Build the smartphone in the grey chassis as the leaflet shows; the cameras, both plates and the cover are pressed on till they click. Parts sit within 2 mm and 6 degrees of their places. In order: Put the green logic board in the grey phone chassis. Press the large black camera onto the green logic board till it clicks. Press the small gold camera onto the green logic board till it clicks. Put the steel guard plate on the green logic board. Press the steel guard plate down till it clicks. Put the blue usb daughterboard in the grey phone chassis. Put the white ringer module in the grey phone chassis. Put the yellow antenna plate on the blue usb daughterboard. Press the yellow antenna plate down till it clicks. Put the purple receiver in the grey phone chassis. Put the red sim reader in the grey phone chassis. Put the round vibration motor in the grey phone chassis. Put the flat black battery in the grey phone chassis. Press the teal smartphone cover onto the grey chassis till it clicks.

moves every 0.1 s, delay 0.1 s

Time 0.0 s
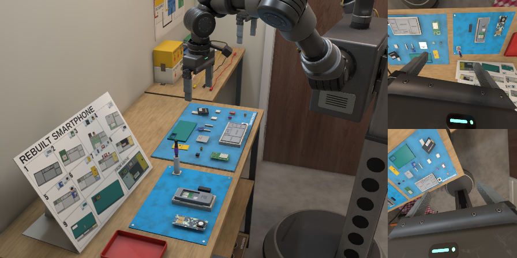C530 R556624645500600500554500584110e625539659 L506632536500600500446500416110e555555496

hold
R500497500 L500497500
R500491500e500491500 L500491500e500491500
R501483500e500482500 L500483500e500483500
R501477500e501478500 L501476500e500478500
R501475501e501478499 L501474500e501477501
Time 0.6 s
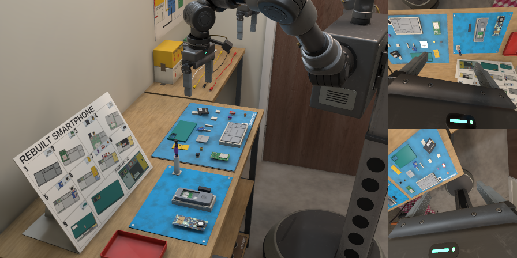C530 R556618645500600500554500584110e625535659 L506626536500600500446500416110e555551497

R500475501e501479500 L500475501e501477502
R500479500e500480500 L500479500e500479501
R500480500e500480500 L500481500e500480500
R500482500e499480500 L501483500e499481499
R500487500e497482501 L501487500e497484498
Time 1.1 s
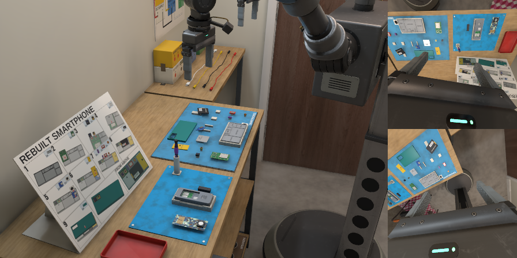C530 R556606645500600500554500584110e626524659 L506614536500600500446500416110e555539497

hold
hold
hold
hold
hold
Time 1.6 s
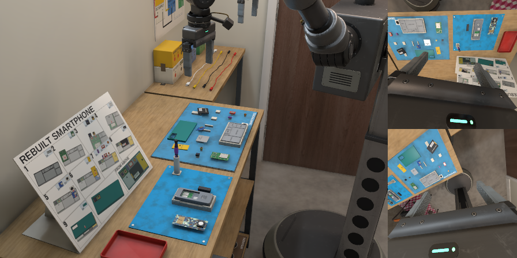C530 R556604645500600500554500584110e625519659 L506612536500600500446500416110e554535496

R501499500
L500499499
L500500496
L501501493501501500500
L502502490
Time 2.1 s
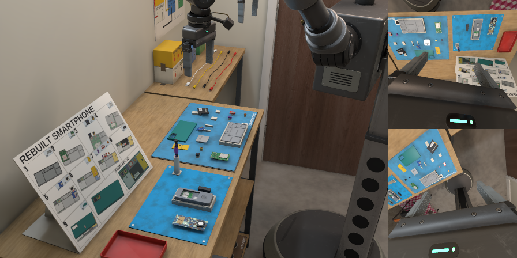C530 R556604645500600500554500584110e625519659 L506612535500600500446500416110e555535496

L503503486502502501500e508504488
L504504483502503501500e510505485
L505505481502503501500e510507482
L505507480503503500500e511510480
L506510479504504500500e512513478
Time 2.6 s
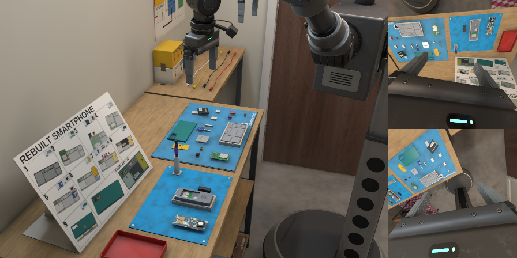C530 R556604645500600500554500584110e625519659 L508614527499600504442503419110e559538488

L507513479504505500500e512515477
L509516480504507500500e512518476
L511519482505508500500e512521476
L511521484506509500500
L511524487506510500500
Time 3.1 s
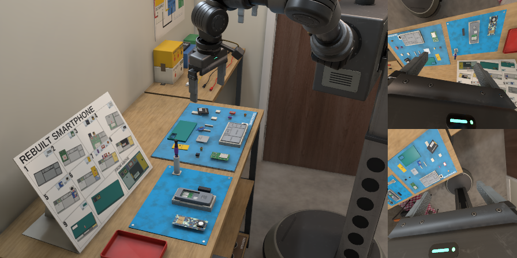C530 R556604645500600500554500584110e625519659 L512623516500599514433510427110e565548475

L512528492506512500500
L512530497507514501500e506533479
L513531503508516501500e502538481
L513532508508517501500e499537485
L512532513508519501500e495537489
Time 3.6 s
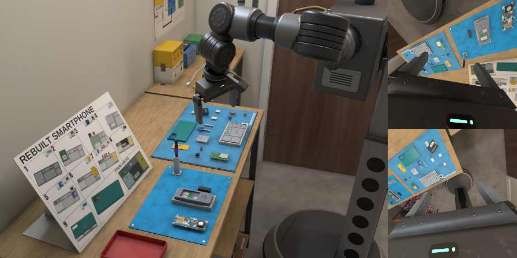C530 R556604645500600500554500584110e625519659 L519639514504596527416518449110e569565463

L511531519508521502500e491539492
L511530525508523503500e488538495
L511527529508524504500e485535500
L510525532508526505500e482533503
L509521533508527506500e480529507
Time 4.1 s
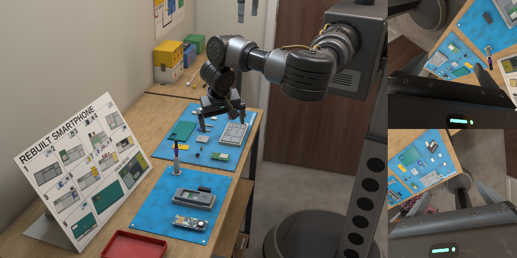C530 R556604645500600500554500584110e625519659 L525655526514591538402518492110e564585460

L509518535507528507500e476527511
L509515535506529508500e475521514
L508511533505529508500
L509509531504529509500
L507506529504530510500e475508519
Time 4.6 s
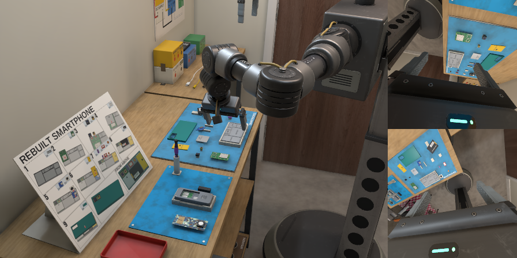C530 R556604645500600500554500584110e625519659 L530664544523589539411503546110e551598466

Re499499501 L506504525503530510500e475499521
L504501522502528510500e477492520
L503499519501530512500e477488522
L502498514499529512500e479485523
L500497510498526511500e482483521
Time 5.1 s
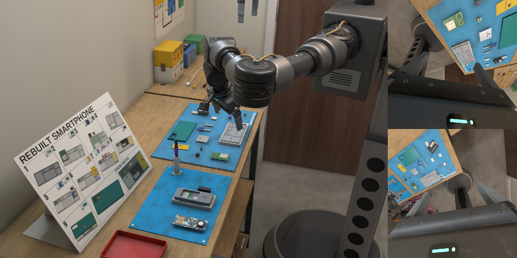C530 R556604645500600500554500584110e625519659 L532665556524593529449486585110e538597478

L498496506498524510500e486481519
L497495503497522510500e488479516
L496494500497521509500e491478516
L495494498496519509500e493479514
L494493496495517508500e494481513
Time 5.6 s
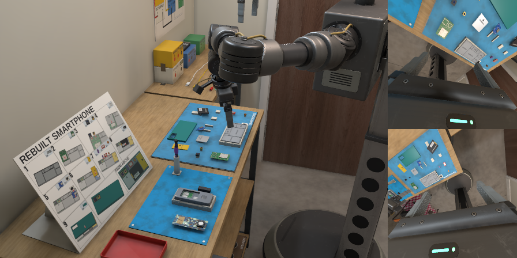C530 R556604645500600500554500584110e625519659 L531663558516598516493485599110e530587488

L495493495495515507500e496480511
L494493495496514507500e499478508
L494493494496512506500e500481508
L495493494496510505500e500484507
L496494494496508504500e500487506
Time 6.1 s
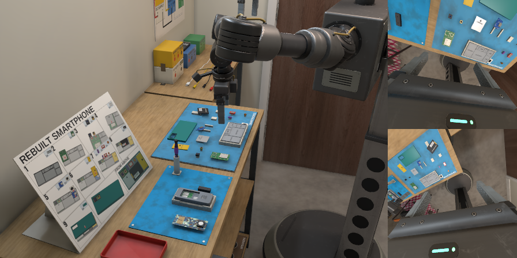C530 R556604645500600500554500584110e625519659 L528659555505600505521494598110e529576493

L496495495497507504500e501488505
L497496496498505503500e502490503
L498497497498503502500
L499498499499502501500
L499499500
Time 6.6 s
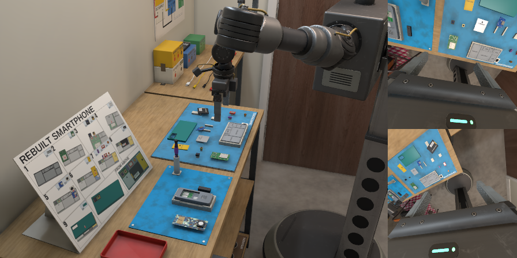C530 R556604645500600500554500584110e625519659 L526657553500600500531500595110e529570495

hold
hold
hold
R504500503 L501503500500500500485
R509500507 L502508500500500500469
R520500516 L503519500
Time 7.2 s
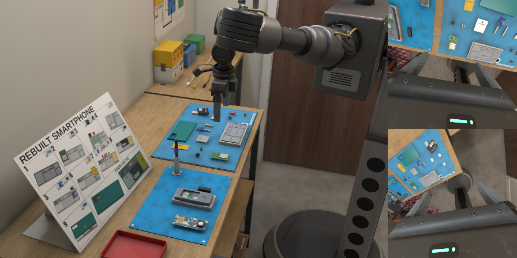C530 R557604645500600500554500584110e625519660 L526658553500600500531500595105e529570495

R531499526 L504530500500500500467
R541499534e532490537 L504539501
R547500538e534495552 L505544501500500500480e488530507
R549500540e534502559 L504545500e489537505
R549500540e534508561 L503545500500500500483e491536505
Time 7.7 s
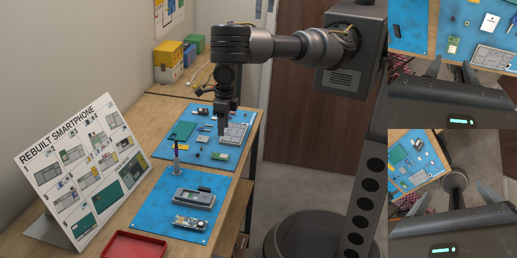C530 R577604661499600500554501584110e639515676 L528678553501600500531500595049e524581499

R548500539e536513557 L502541500e494533504
R547499538 L502534499e496526504
R538500530e542494507 L502521499e498516501
R526500520e537476464 L501508500
R518499512e528473448 L500504499
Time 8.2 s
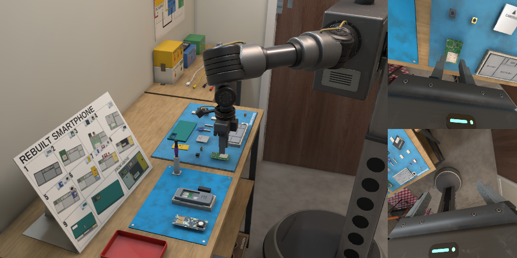C530 R600604680499600499554501584110e661517699 L529695553501600499531500595033e521596501

R510498505e515485468
Re505496490
hold
hold
R501500501 L501500500
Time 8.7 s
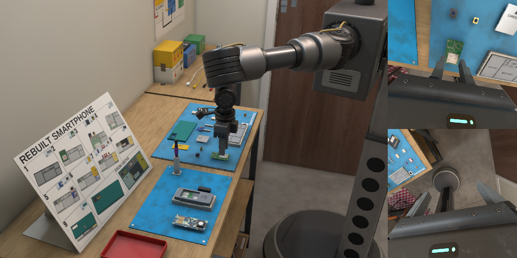C530 R604604683500600500554500584110e669510685 L529696553501600500531500595033e521596501

R501499498 L501503499
L500507500500500501500
L499510501e500510500
L499509501e500511498
L500507501e500508499
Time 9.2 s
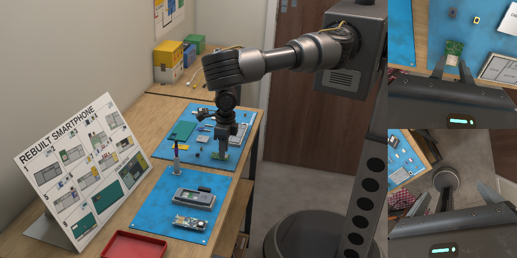C530 R604604682500600500554500584110e669510685 L529699553500600500531500595033e521599502

L501504500
L501503499
L500501500
hold
L500500501500501500490
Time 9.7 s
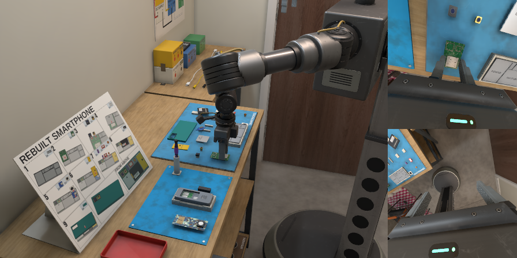C530 R604604682500600500554500584110e669510685 L529701553500600500531500595033e521601501

L500500500
hold
hold
L500499500500500500496
L500496500
L501492501
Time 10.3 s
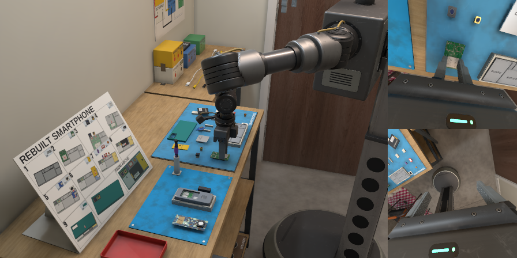C530 R604604682500600500554500584110e669510685 L529701553500600500532500595025e521601501

L502488503
L503485507
L508487518
L513490529
L517496537
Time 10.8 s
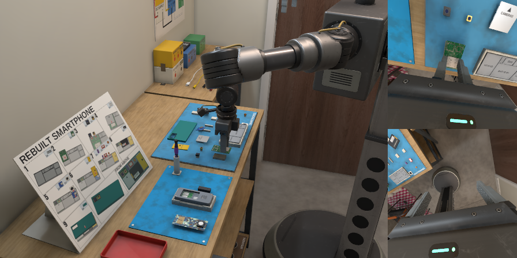C530 R604604682500600500554500584110e669510685 L531694557499600500532500595025e519598505

L519501541e483500554
L517503538e486500553
L515504531e491503544
L510504521e495503529
L505503510
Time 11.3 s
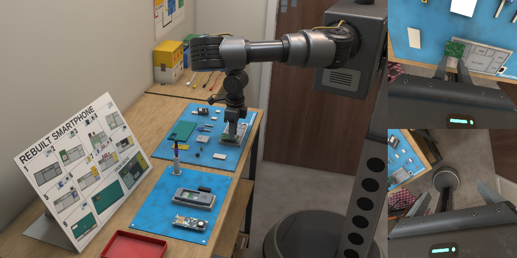C530 R604604683500600500554500584110e669510685 L540695577499600499532501595025e512598531

L502501504
hold
hold
hold
L500503500500499500500
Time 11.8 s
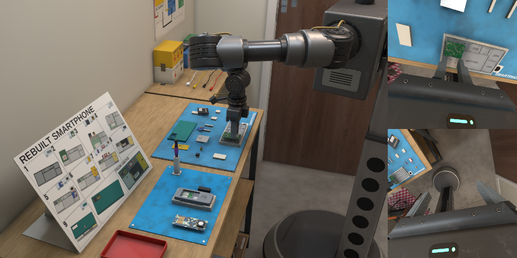C530 R604604682500600500554500584110e669510685 L541695579500600500532500595025e511599535

L499506500
L499506499501499500500
L500505499
L500504500
hold
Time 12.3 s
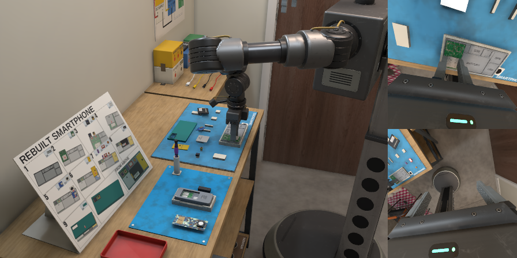C530 R604604682500600500554500584110e669510685 L541698579500600501531500595025e511601534

L500501500
hold
hold
hold
L500500500500500500510
L500500500500500500504
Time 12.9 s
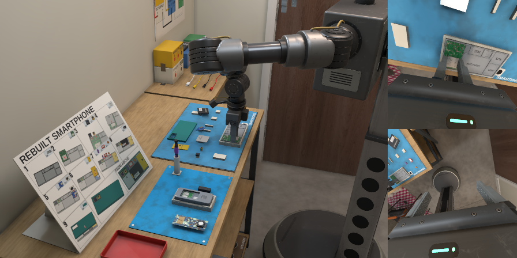C530 R604604682500600500554500584110e669510685 L541699579500600501531500595025e511602534

hold
hold
hold
hold
L501498500
L501496500
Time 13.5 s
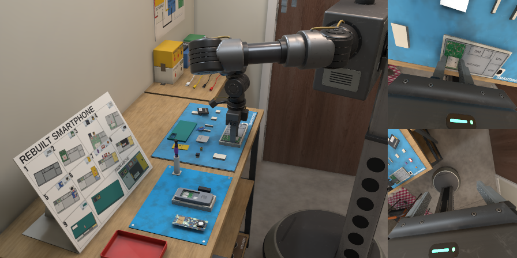C530 R604604682500600500554500584110e669510685 L541699579500600501531500595029e511602534

L499493499500502500500
L496490498499504500500
L491489494500512500491
L483491488500523500500
L475495482500532500500
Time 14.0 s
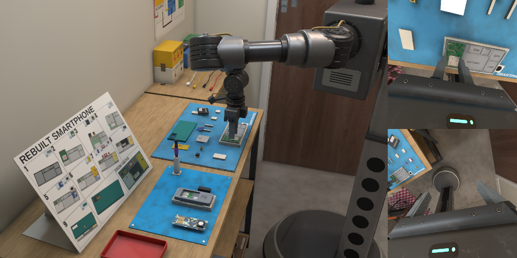C530 R604604683500600500554500584110e669510685 L539695578500600500539500592024e512598531

L470498478500539500500
L467499476500543500500e509494467
Re501501499 L467500476500544500500
L468501477500544500500
L468502477500544500500
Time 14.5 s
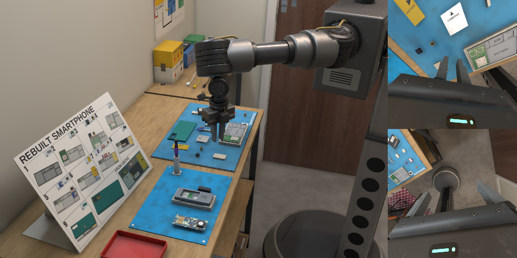C530 R604604682500600500554500584110e668509685 L523693567500600500590500543020e516596514

L469502478500542501500
L473505480500537501500e506498487
Re500500501 L480505486500527500500e503498494
L488504492500516500500
L495503497500507501500
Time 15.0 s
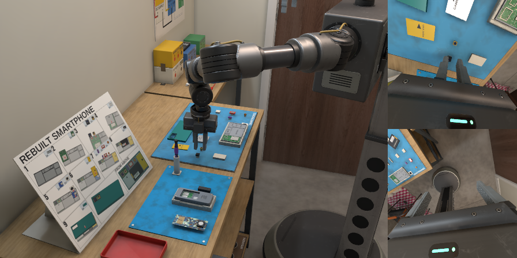C530 R604604682500600500554500584110e669511685 L508695556500600500597500475020e519596505

hold
hold
hold
hold
L500504500500501500500
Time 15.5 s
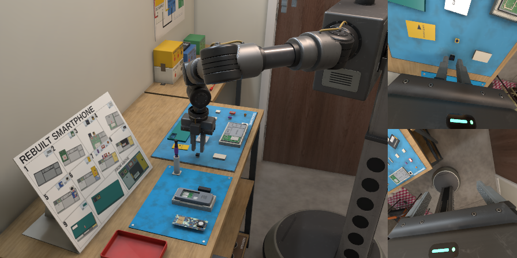C530 R604604682500600500554500584110e669510685 L506696555500600500595501469020e519596504

L499508500
L500509500
L500507500
L500505500
L500503500500500500488
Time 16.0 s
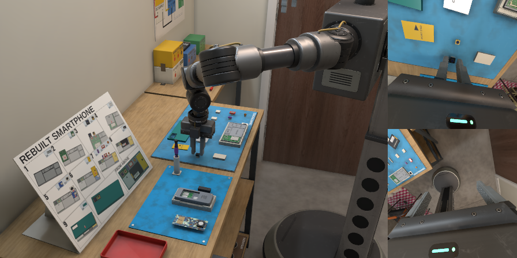C530 R604604682500600500554500584110e669510685 L506700555500600500595500468020e519598505

L500502500
hold
hold
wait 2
L500499500
L500496500500500500490
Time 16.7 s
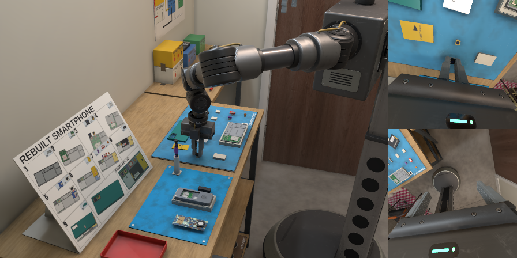C530 R604604682500600500554500584110e669510685 L506701555500600500595500468012e519598505

L501492500
L503488502
L507486507
L518487517
L528491526
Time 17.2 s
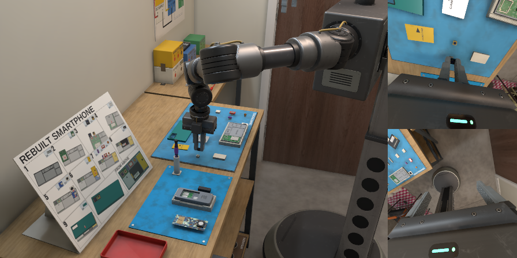C530 R604604682500600500554500584110e669510685 L508695557500600500595501468012e519596505

L536496534e488497531
L541501537e486498541
L539504535
L532505529
L521504520
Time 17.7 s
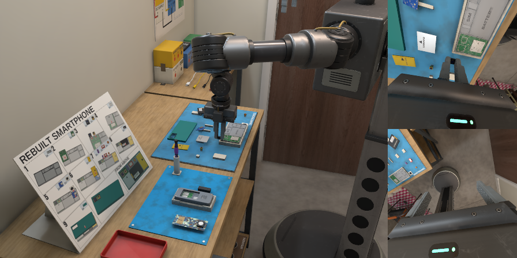C530 R604604683500600500554500584110e669510685 L528695575499600500595500468012e513595522

L511503510
L505501503
hold
L500500500
hold
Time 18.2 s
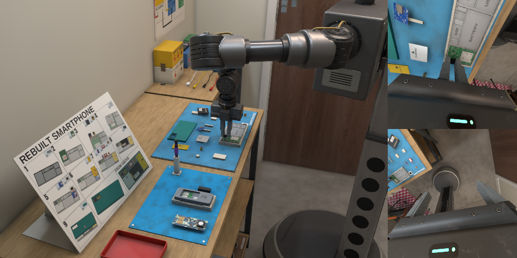C530 R604604682500600500554500584110e669510685 L533696579500600500595500468012e512597530

hold
L499502501
L499505501
L499506500
L500505500
L500503500
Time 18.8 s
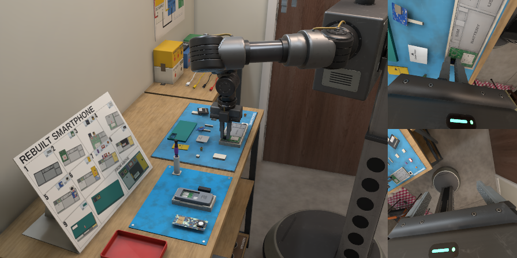C530 R604604682500600500554500584110e669510685 L532698579500600500595500468012e512598531

L500502500
hold
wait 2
L500503500
L500505500
L500506500500500499500
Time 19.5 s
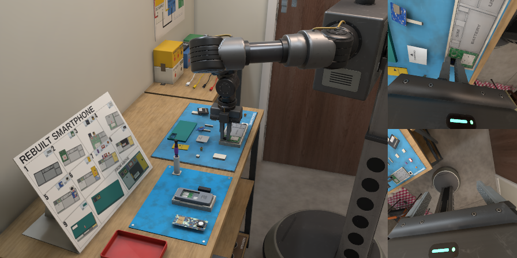C530 R604604682500600500554500584110e669510685 L532698579500600500595500468012e512599531

L500508499
hold
hold
L500505500
L500502500
L500500500500500500500
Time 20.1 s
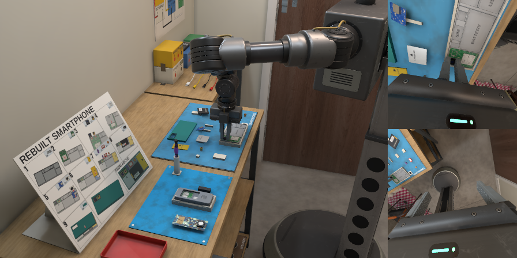C530 R604604683500600500554500584110e669510685 L532699579500600500595500468012e512599530

L500499500
hold
hold
hold
hold
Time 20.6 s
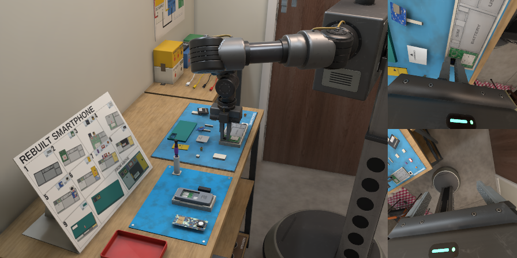C530 R604604683500600500554500584110e669510685 L532698579500600500595500468012e512599530

hold
L500501500499500500510
L500501500499500500504
hold
hold
hold
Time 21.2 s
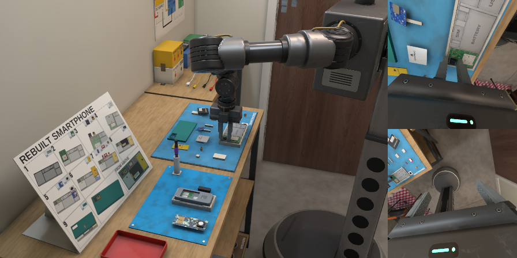C530 R604604683500600500554500584110e669510685 L532698579500600499595499468016e512599531

hold
L500499500
L501497500
L500494499
L498492498
L494490496
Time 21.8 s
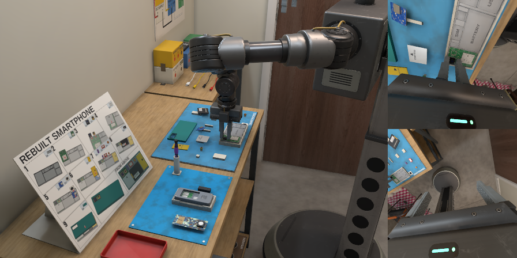C530 R604604683500600500554500584110e669510685 L532697579500600499595500468016e512598531

L485491491500499500500
L476493486
L469498481e506495475
L465502478e507497475
Re500500500 L467504480e506500478
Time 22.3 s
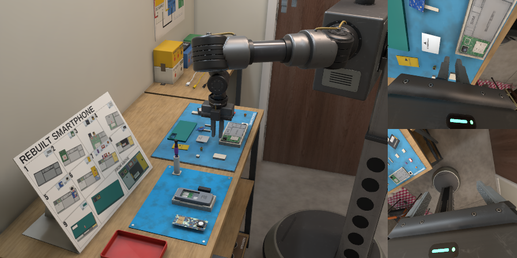C530 R604604683500600500554500584110e669510685 L523694573500600499595500469016e514595521

L473505483e504501484
Re499497501 L482504489500499501500
L491505494
L497502498
hold
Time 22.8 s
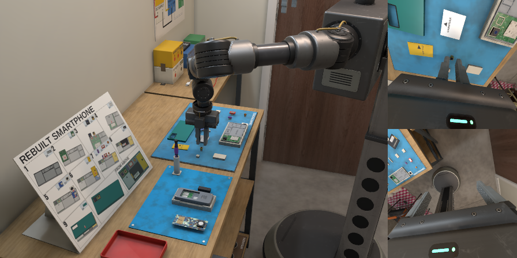C530 R604604682500600500554500584110e669510685 L510696566500600500595500470016e516596514

hold
hold
L500505500500501500500
L500509500
L500509500
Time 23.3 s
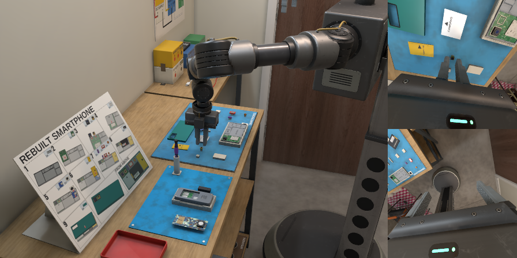C530 R604604682500600500554500584110e669510685 L510697566500600500595500469016e516597514

L500507500
L500505500
L500503500
hold
L501501500
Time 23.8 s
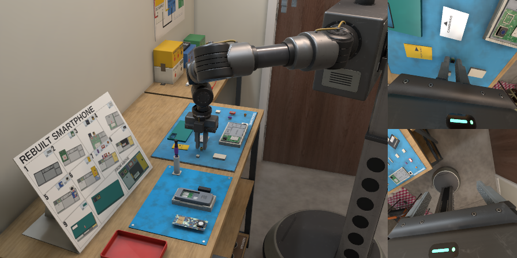C530 R604604682500600500554500584110e669510685 L510700566500600500595500469016e515599515

L501500500500500500484
L500500500
hold
hold
L500499500
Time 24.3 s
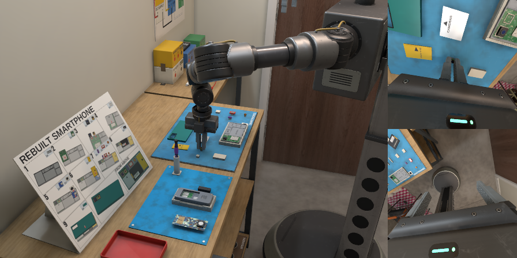C530 R604604682500600500554500584110e669510685 L510701566500600500595500469008e515599515

L500496500
L501492501
L503488502
L507486505e499488502
Re500500500 L516487512
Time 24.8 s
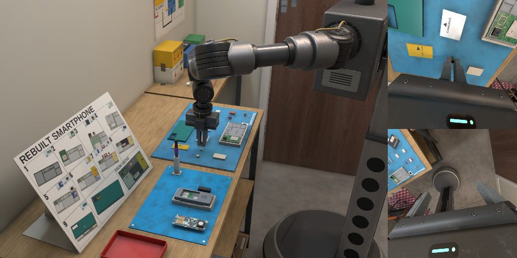C530 R604604682500600500554500584110e669510685 L511697566500600500595500469008e516597514

L525491520
L533496526
L537500528500501499500
L535504527e493504537
L529505522e495503534
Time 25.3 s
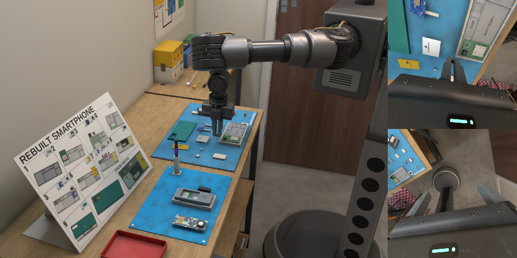C530 R604604683500600500554500584110e669510685 L527694578500600500595500468008e513596525

Re500499500 L519504514
L510503507
L504502502
L501501500
hold
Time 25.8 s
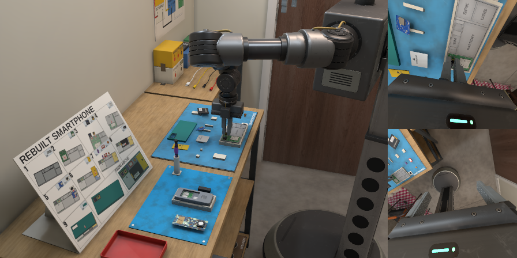C530 R604604682500600500554500584110e669510685 L534696584500600500595500468008e511597536

hold
L499502501
L499505501
L500506501
L500505500
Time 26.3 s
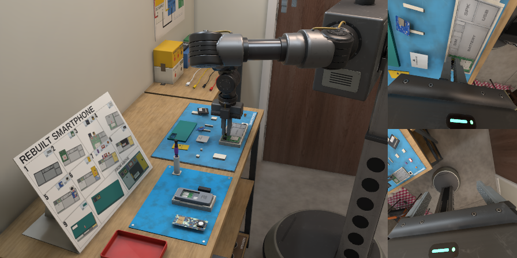C530 R604604683500600500554500584110e669510685 L534697584500600500595500468008e511597536

L500503500
L500502500
hold
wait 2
L500503500
L500505500
